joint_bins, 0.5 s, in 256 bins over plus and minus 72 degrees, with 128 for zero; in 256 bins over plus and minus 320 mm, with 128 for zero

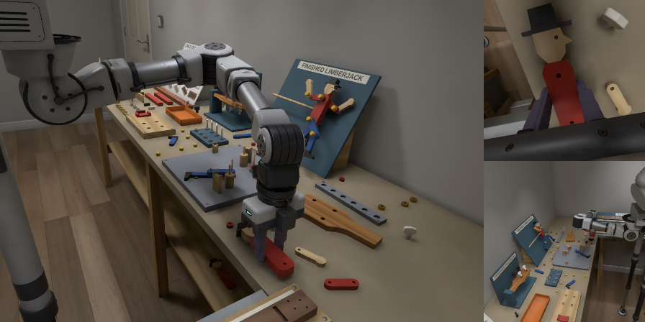R joints 3 98 100 111 86 78 -16, 488 -393 25, 0 0 -100, 99 -13 0, 35. Torso joints 636. Base. Camera 122 -712 440, 60 68 -43, 77 -64 5

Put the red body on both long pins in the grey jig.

109 135 110 135 116 140 167 59 129 128 128 128
